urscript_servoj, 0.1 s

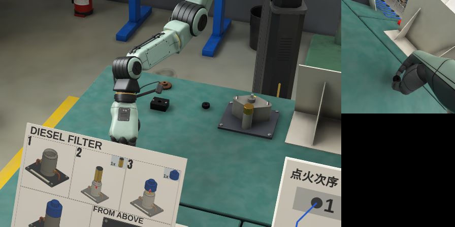R joints -56 37 54 20 -60 -36, 412 639 33, 1 0 -100, 6 100 0, 10, tips 19 37 149, 21 79 150, 8 53 84, -13 48 74. Torso joints 727. Base. Camera 312 1957 1099, -1 -82 -57, -100 0 2
servoj([-0.9832, 0.6512, 0.9476, 0.3517, -1.0475, -0.6197])
rq_move(233)
set_thumb([0.019, 0.037, 0.149])
set_index([0.021, 0.079, 0.150])
set_middle([0.008, 0.053, 0.084])
set_ring([-0.013, 0.048, 0.074])
set_torso([0.727])
set_base([0.000, 0.000, 0.0000])

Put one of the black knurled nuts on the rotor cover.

servoj([-0.9854, 0.6318, 1.0753, 0.3366, -1.1519, -0.5855])
rq_move(255)
set_thumb([0.020, 0.046, 0.147])
set_index([0.022, 0.070, 0.148])
set_middle([0.008, 0.053, 0.080])
set_ring([-0.013, 0.049, 0.071])
set_base([0.000, 0.000, -0.0004])
